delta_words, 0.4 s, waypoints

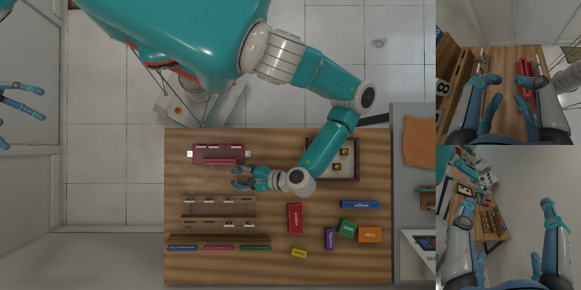R -433 595 65, 81 15 -57, -58 10 -81, 126, tips 0 -73 123, 72 0 123, 0 72 123, -72 0 123. L 61 894 -94, -79 62 0, -43 -55 72, 33, tips 0 23 123, 23 0 123, 0 -23 123, -23 0 123. Base. Camera 1048, 0 100 1, 100 0 0

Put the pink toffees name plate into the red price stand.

R right 0 L left 13 up 10 near 142 ccw 1 tipright 1 close 1t500500500i500500501m500499501r500500500 B500500500
